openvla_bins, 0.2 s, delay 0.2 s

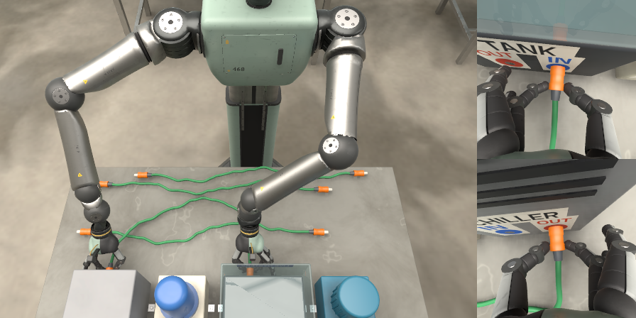R -435 370 1213, 1 90 44, -100 -1 4, 21, tips 0 -19 144, 23 78 145, 0 20 147, -23 85 142. L 38 368 1207, 2 91 41, -100 2 1, 21, tips 0 20 144, 23 -77 145, 0 -19 146, -23 -77 145. Base. Camera 1286, -1 -50 -86

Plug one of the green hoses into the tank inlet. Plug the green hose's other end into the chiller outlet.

127 112 117 128 129 131 75 128 123 129 128 138 122 128 132 128 128 135 123 129 112 117 128 127 127 74 128 132 129 128 119 123 128 124 128 128 119 123 128 128 128
